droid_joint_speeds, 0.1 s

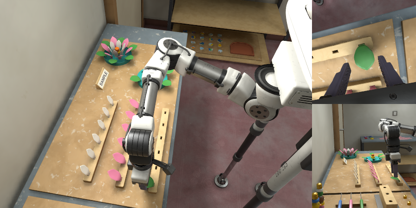R joints 22 100 -88 114 104 -88 92, 591 260 877, -7 -1 -100, 1 100 -1, 54. Torso joints 567. Base. Camera 534 580 1652, 7 -63 -77, -99 -16 4

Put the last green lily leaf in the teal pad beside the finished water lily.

[0.01, -0.03, -0.03, 0.01, -0.04, 0.02, -0.01, 0.51, 0.000, 0.000, 0.000, 0.00]
